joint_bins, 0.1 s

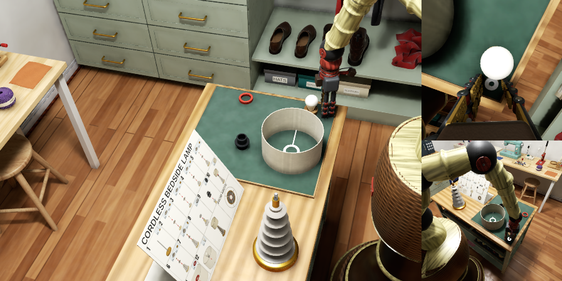R joints 48 23 48 88 1 22 -66, 369 -370 30, 0 1 -100, 30 -95 -1, 43. Torso joints 307. Base. Camera 385 994 1383, 21 -63 -75, -97 -21 -9

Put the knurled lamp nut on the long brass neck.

128 128 128 128 128 128 128 21 128 128 128 128
